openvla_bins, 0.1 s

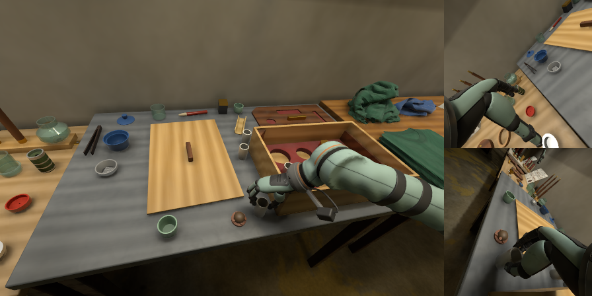R 104 142 474, -7 73 68, -95 -27 18, 27, tips 13 20 104, 18 59 105, 3 59 105. L -456 57 298, -7 74 67, 24 67 -70, 81, tips 13 10 103, 18 -89 104, 3 -90 105. Base. Head -14 26. Camera 467, 7 -73 -68

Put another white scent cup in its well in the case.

128 125 125 128 128 128 35 128 128 128 128 128 128 128 128 128 128 128 128 128 128 128 255 128 128 128 128 128 128 128 128 128 128 128 128 128 128
